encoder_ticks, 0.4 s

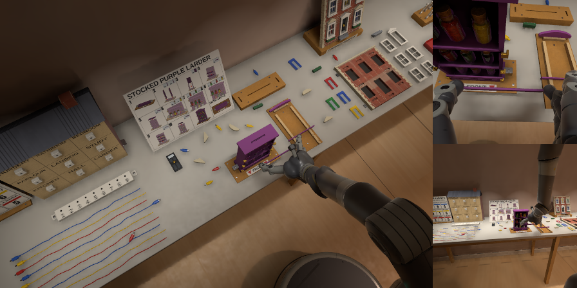R joints -6 45 -22 117 -14 -29 128, 698 -150 108, 66 -16 -73, -21 -98 2, 138, tips 0 -83 176, 30 106 172, 0 78 178, -30 100 174. Torso joints 843. Base. Camera 545 342 1300, 28 -26 -92, -68 -74 0
1984,2565,1802,3374,1884,1722,3507,138,0,-83,176,30,106,172,0,78,178,-30,100,174,843,0,0,2048

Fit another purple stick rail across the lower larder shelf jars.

1891,2568,1791,3323,1939,1818,3477,123,0,-77,178,30,110,168,0,70,180,-30,100,174,843,0,0,2048
